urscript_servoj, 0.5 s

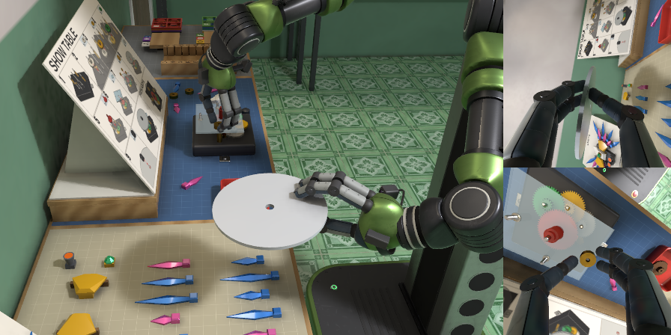R joints -29 10 70 -40 -78 -89, 498 -71 83, -1 0 -100, -58 81 1, 26, tips 0 -22 145, 12 21 147, -12 21 146. L joints 67 -13 77 61 -80 -115, 384 336 177, 88 -45 17, 15 -8 -98, 0, tips 0 9 144, 12 -7 146, -12 -6 146. Torso joints 825. Base. Camera 528 928 625, -9 -83 -56, -100 9 2
servoj([-0.5009, 0.1691, 1.2256, -0.7039, -1.3670, -1.5526]) # right
rq_move(203) # right
set_thumb([0.000, -0.022, 0.145]) # right
set_index([0.012, 0.021, 0.147]) # right
set_middle([-0.012, 0.021, 0.146]) # right
servoj([1.1609, -0.2306, 1.3425, 1.0694, -1.4015, -2.0023]) # left
rq_move(255) # left
set_thumb([0.000, 0.009, 0.144]) # left
set_index([0.012, -0.007, 0.146]) # left
set_middle([-0.012, -0.006, 0.146]) # left
set_torso([0.825])
set_base([0.000, 0.000, 0.0000])

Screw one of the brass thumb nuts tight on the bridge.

servoj([-0.3888, 0.0158, 1.4028, -0.2494, -0.7547, -2.7586]) # right
rq_move(213) # right
set_thumb([0.000, -0.018, 0.145]) # right
set_index([0.012, 0.017, 0.147]) # right
set_middle([-0.012, 0.016, 0.147]) # right
servoj([1.1596, -0.2302, 1.3417, 1.0709, -1.3999, -2.0034]) # left
set_thumb([0.000, -0.016, 0.129]) # left
set_index([0.012, 0.020, 0.129]) # left
set_middle([-0.012, 0.016, 0.133]) # left
